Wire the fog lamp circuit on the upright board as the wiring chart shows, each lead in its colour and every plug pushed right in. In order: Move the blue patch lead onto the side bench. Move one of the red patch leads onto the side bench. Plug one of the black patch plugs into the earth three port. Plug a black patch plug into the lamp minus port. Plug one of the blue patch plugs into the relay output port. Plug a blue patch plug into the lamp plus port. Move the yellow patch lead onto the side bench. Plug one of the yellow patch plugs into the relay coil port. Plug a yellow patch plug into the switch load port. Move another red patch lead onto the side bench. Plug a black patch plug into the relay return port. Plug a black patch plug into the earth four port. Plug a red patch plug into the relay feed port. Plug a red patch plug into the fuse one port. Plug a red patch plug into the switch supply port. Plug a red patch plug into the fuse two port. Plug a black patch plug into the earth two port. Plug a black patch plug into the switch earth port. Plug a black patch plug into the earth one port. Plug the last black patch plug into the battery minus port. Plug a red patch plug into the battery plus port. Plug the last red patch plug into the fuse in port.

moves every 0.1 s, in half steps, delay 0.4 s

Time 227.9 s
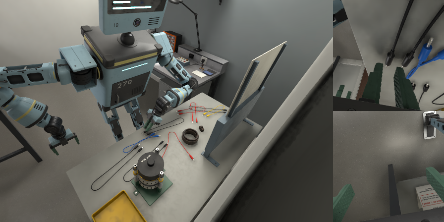C541 R369713388500600501572500569110e335589380 L487695422453583468556500417018e563648498

L503502497500500500500
L504502492
L504502494
L502504499500500500494
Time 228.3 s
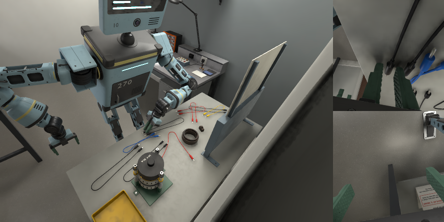C541 R369713388500600501572500569110e335589380 L487699422453583469555499417018e562649499

L499504503
L497504505
L497506503
L499510503
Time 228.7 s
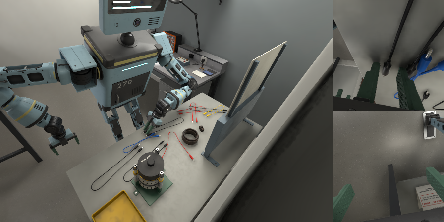C541 R369713388500600501572500569110e335589380 L487699422453583469555499417026e562649498

L498510501
L500510500502500499479
hold
L503510495499498498500
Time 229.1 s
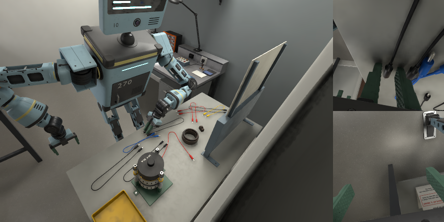C541 R369713388500600501572500569110e335589380 L487700422453583469555499417021e562649499

hold
hold
hold
L515466499501494496500
